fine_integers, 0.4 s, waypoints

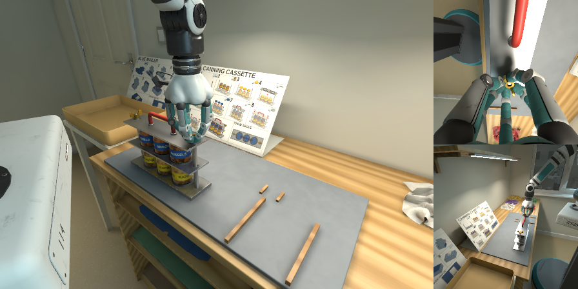R 409 202 1012, 0 0 -100, 88 -47 0, 12, tips 0 -10 146, 17 -7 146, 12 16 146, -6 9 147, -8 -2 147. Base. Camera 227 -247 1252, 43 76 -48, 87 -49 -1
40943,20200,101226,26889,16184,-53,1170,0,-1005,14629,1705,-715,14567,1244,1625,14570,-607,922,14738,-826,-215,14660,0,0,0

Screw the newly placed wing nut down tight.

40835,20409,101234,29039,12005,-56,0,0,-307,14280,1112,-64,14224,644,925,14170,94,-81,14037,174,34,14060,-3,11,1
